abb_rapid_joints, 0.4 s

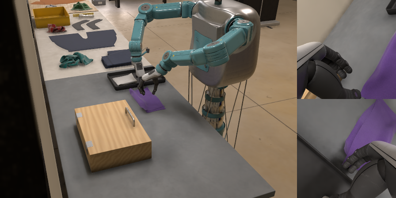R joints 91 32 -116 92 91 -53 -31, 445 -171 889, 0 -45 -89, 1 89 -45, 59, tips 15 10 124, 21 84 126, 4 84 126. L joints 93 40 -112 113 39 -51 73, 488 114 960, 3 -1 -100, -93 38 -3, 35, tips 15 -22 124, 21 -72 126, 4 -72 126. Torso joints 373. Base. Camera 1010 1498 1736, -31 -82 -48, -94 35 0
T_ROB_R: MoveAbsJ [91.0,31.8,-116.2,91.6,91.4,-53.3,-31.2], vmax, fine, tool0;
T_ROB_R: g_MoveTo 59.2;
T_ROB_R: Set_thumb [15.0,9.6,124.2];
T_ROB_R: Set_index [21.3,83.9,125.5];
T_ROB_R: Set_middle [3.9,83.7,125.6];
T_ROB_L: MoveAbsJ [92.7,39.8,-111.7,112.6,39.4,-51.2,73.4], vmax, fine, tool0;
T_ROB_L: g_MoveTo 35.2;
T_ROB_L: Set_thumb [14.6,-21.6,124.4];
T_ROB_L: Set_index [21.3,-71.9,125.6];
T_ROB_L: Set_middle [4.2,-71.7,125.6];
Set_torso [372.5];
Set_base [0.0,0.0,0.0];

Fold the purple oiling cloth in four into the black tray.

T_ROB_R: MoveAbsJ [90.0,31.5,-116.3,91.0,90.7,-52.5,-31.2], vmax, fine, tool0;
T_ROB_R: Set_thumb [15.2,10.1,124.2];
T_ROB_R: Set_index [21.3,83.8,125.5];
T_ROB_R: Set_middle [3.9,83.1,125.7];
T_ROB_L: g_MoveTo 35.5;
T_ROB_L: Set_thumb [14.7,-21.3,124.4];
T_ROB_L: Set_index [21.3,-71.7,125.6];
T_ROB_L: Set_middle [4.2,-70.9,125.5];
